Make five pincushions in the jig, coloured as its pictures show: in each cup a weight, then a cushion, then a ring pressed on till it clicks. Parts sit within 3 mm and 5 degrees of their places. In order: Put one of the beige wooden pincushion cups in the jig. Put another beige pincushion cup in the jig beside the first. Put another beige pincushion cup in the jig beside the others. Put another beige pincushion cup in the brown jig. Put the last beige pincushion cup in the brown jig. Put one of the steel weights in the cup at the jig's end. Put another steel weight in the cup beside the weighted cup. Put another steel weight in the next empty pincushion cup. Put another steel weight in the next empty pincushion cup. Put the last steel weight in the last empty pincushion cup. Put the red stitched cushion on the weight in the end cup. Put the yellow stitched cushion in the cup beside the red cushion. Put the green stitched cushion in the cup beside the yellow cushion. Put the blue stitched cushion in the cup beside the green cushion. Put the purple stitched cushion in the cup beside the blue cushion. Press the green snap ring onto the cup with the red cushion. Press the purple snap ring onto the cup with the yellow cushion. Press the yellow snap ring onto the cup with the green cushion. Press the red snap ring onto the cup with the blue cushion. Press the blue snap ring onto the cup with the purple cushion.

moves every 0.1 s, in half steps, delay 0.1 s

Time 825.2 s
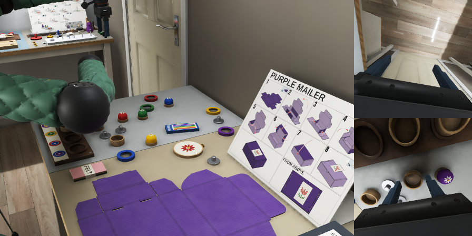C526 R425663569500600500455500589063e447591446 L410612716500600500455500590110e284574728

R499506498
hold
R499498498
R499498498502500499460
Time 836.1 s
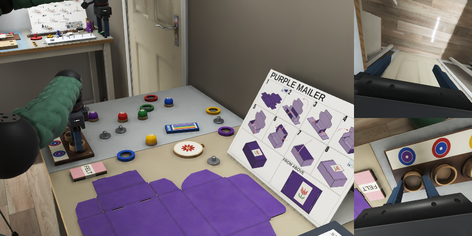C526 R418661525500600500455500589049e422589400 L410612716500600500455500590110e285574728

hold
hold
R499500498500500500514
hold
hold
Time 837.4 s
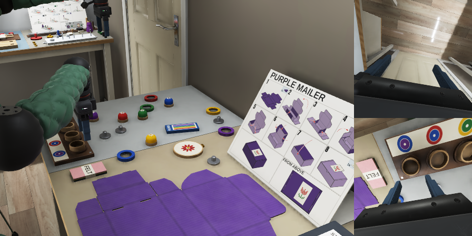C526 R426651529500600500458500591063e424587402 L409612716500600500455500589110e284574728

R603492547e540494557
R604496549501504497500e541498565
R604498549501506497500e540504563
R602496548501506497500e538500568
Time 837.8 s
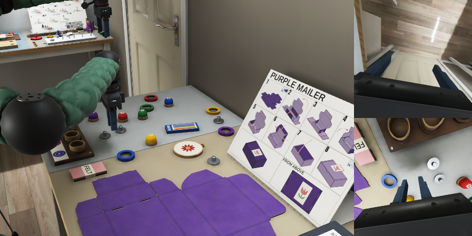C526 R448650539500600500461500592029e431584413 L410612716500600500455500590110e284574728

R601498546500506500500
R602498548500506500500
R605496550501506497500
R602498548501506497500e535500581
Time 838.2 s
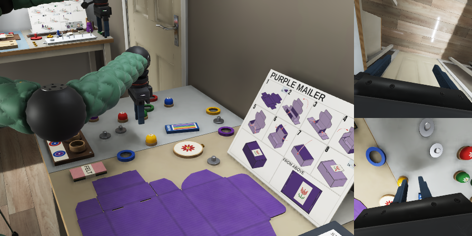C526 R470650550499600500465500594029e438584425 L410612716500600500455500590110e284574728

R601498546
R603496547501506497500
R604500549499506498500
R604498549499506498500
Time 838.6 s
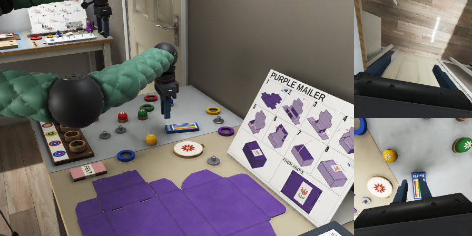C526 R492650560500600500469500595029e445584440 L410612716500600500455500590110e284573728

R604498549501506497500
R601496546501506497500e525508601
R603496545e523506611
R603496547501504497500e519510621
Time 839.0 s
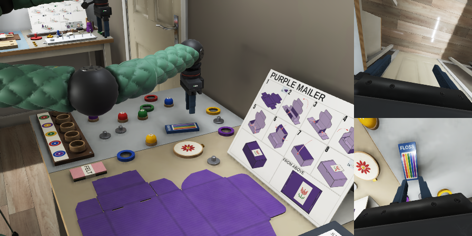C526 R512650569499600500473500596029e450585458 L410612716500600500455500590110e284573728

R606500548501506497500e515512632
R590506542499506498500
R572512532499506498500
R546518518501506497500
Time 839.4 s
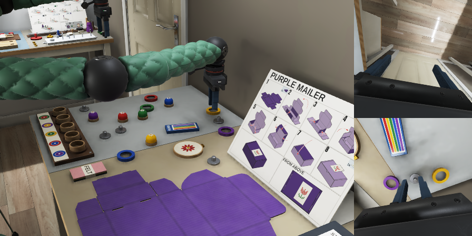C526 R535651580499600500477500597029e452585480 L410612716500600500455500590110e284573728

R523518507501506497500
R506514499
R501506497
hold
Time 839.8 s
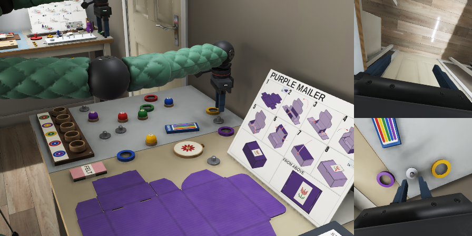C526 R539654582500600500480500598029e453588488 L410612716500600500455500590110e284573728

hold
R499498498
hold
R498498496
hold
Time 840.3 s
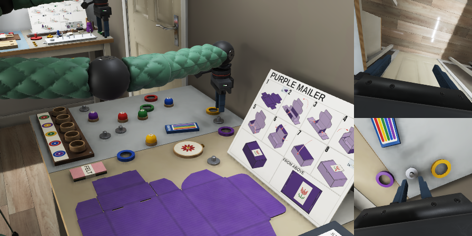C526 R540655582500600500480500598029e453588489 L409612716500600500455500589110e284573728

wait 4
R498496496
hold
hold
R495514494
R494528492
